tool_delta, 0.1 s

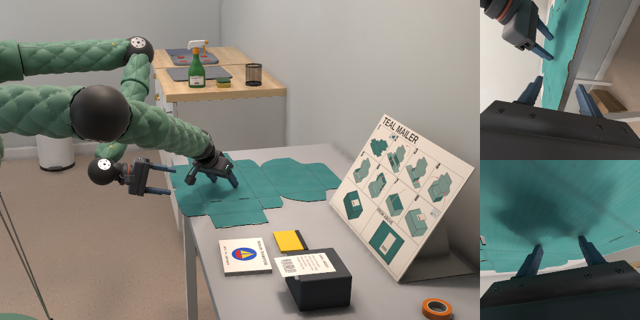R -51 682 1598, 34 78 53, -84 0 54, 69. L -224 687 1611, 94 26 21, -25 97 -5, 65. Base. Camera 700, 0 36 93, 100 0 0

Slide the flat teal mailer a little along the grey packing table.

R516513497499502500501 L500500500 B500500500
